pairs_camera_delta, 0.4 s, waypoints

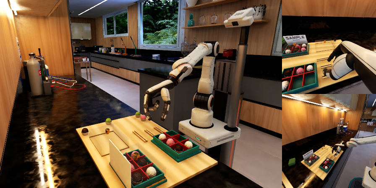R 71 106 848, -3 96 -27, -100 -3 0, 21, tips 21 37 177, 22 96 178, 9 62 106, -14 57 94, -30 55 85. Camera 425, 0 -96 -27

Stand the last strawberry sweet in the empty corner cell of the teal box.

position x=-52 y=-38 z=+147 rotation rx=+0.4 ry=-10.0 rz=-2.3 grip=-1 thumb thumb_x=+0 thumb_y=+0 thumb_z=+0 index index_x=-1 index_y=+0 index_z=+0 middle middle_x=+0 middle_y=+0 middle_z=+0 ring ring_x=+0 ring_y=+0 ring_z=+0 little little_x=+0 little_y=+0 little_z=+0
